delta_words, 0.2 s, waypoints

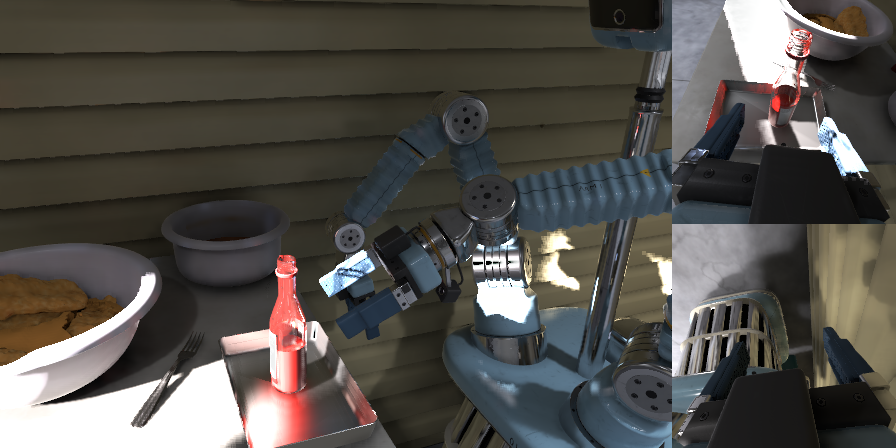R 69 641 1044, 20 98 7, -34 1 94, 94. L 10 347 607, -84 50 -19, -22 0 98, 94. Camera 1206, 1 37 93, 100 -1 0

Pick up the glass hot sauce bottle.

R right 0 tipaway 0 L left 22 down 19 near 4 tipaway 0 close 5
